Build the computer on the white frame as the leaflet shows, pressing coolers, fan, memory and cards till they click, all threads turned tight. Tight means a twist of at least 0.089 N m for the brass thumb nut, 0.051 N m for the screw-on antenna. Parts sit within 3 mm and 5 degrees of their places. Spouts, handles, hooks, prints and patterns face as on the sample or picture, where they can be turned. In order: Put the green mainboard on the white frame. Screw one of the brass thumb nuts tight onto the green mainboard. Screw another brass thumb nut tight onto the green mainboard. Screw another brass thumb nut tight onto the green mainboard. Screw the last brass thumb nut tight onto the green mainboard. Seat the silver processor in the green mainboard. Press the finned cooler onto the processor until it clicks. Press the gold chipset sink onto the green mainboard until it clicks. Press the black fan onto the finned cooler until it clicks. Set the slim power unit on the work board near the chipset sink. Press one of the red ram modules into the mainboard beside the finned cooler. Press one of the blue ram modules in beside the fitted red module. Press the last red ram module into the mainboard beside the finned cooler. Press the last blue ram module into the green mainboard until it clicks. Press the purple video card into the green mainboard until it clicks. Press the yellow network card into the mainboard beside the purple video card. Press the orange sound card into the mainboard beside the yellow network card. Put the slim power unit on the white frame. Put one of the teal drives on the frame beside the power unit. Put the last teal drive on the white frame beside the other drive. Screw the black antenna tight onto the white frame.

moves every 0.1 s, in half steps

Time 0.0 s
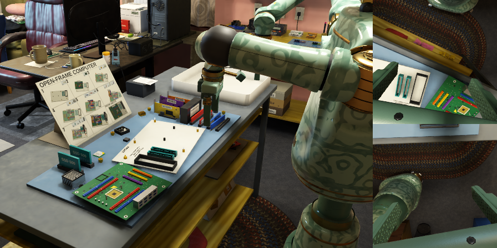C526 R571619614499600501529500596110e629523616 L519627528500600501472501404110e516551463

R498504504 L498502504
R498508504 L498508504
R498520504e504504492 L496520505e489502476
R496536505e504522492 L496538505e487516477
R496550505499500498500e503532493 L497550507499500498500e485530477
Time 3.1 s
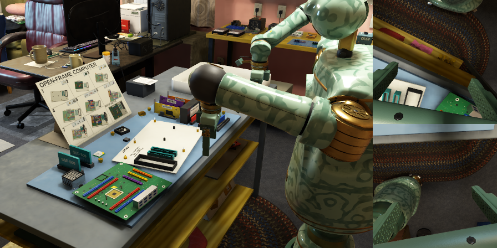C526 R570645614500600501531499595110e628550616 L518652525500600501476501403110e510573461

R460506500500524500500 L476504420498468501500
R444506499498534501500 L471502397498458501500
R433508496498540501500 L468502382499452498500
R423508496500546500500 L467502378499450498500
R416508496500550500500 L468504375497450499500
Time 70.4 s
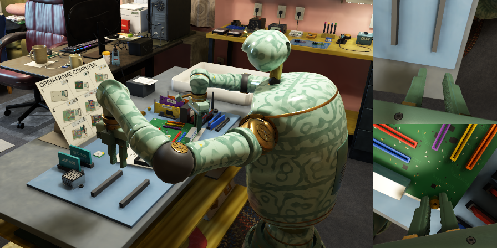C526 R512680616498600500463500593015e564647662 L450647487500600500585500448026e489611433

hold
R497510499499500498500
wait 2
R497508499499500498510
R497506499499494498500
R498504501500456500500
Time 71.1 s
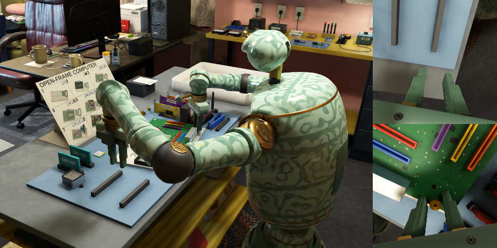C526 R512680616499600500459500591025e564647661 L450647487500600500585500448026e489612433

R498500501500416500500
R498500501500398500500
R497502502500394500500
R498504501500392500500
R498504501498392501500
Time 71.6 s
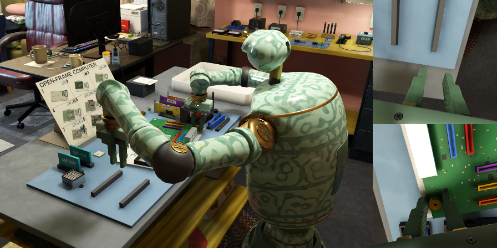C526 R513680616499600500402499521025e564640663 L450647487500600500585500448026e489611433

R497502502498394501500
R497502502500394500500
R497502502500394500500
R498502501500392500500
R498504501500392500500
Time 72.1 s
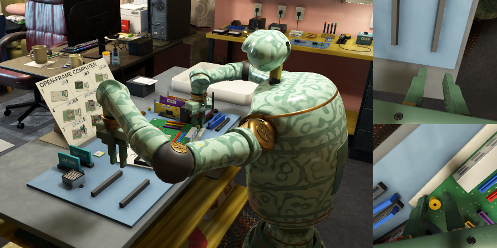C526 R513680616499600499429499430025e565632665 L450647487500600500585500448026e489611433

R497504502500394500500
R497502502498394501500
R497502502498394501500
R498502501500392500500
R496502500501392502500
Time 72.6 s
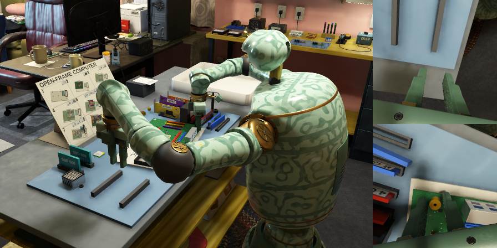C526 R513680616499600500518500402025e565626665 L450647488500600500585500448026e489611433

R496502500500392500500
R498504501500394500500
R498504501498394501500
R497502502498394501500
R497502502500392500500
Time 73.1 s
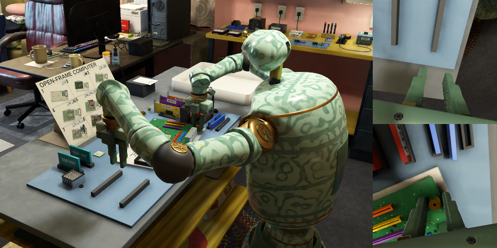C526 R512680616499600499592501460025e565621664 L450647488500600500585500448026e489611433

R497502502500392500500
R498502501500392500500
R498504501500400500500
R497502502500436500500
hold
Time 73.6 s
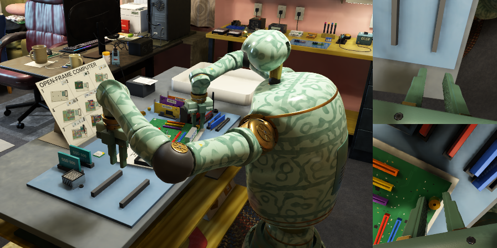C526 R512680616499600499593501536025e564616664 L450647487500600500585500448026e489611433

hold
R497504499500500500486
hold
hold
hold
R498504501500508500500
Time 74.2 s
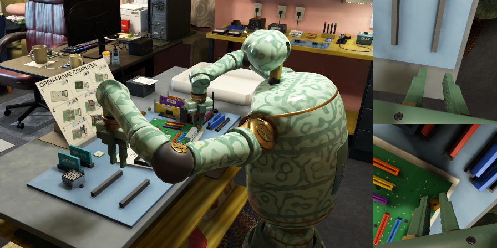C526 R512680616499600499593501536015e564616664 L450647488500600500585500448026e489611433

R498504501500546500500
R498504501499586498500
R498504501499606498500
R498504501499608498500
R498504501500608500500
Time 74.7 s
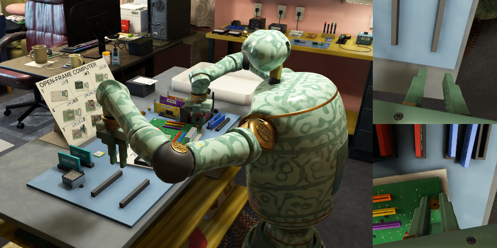C526 R512680616499600500594501466015e564620664 L450647487500600500585500448026e489611433

R497504499500610500500
R497504499500610500500
R497502499499610498500
R496502500499610498500
R496502500500610500500
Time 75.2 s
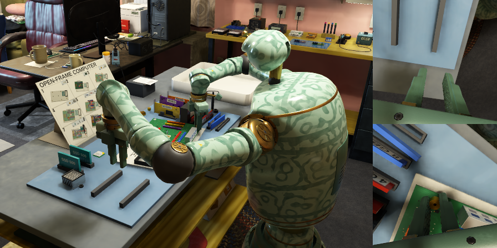C526 R513680616500600500522500402015e564625665 L450647488500600500585500448026e489611433

R496502500500610500500
R497502502500610500500
R497502502500610500500
R496502500500610500500
R496502500500610500500
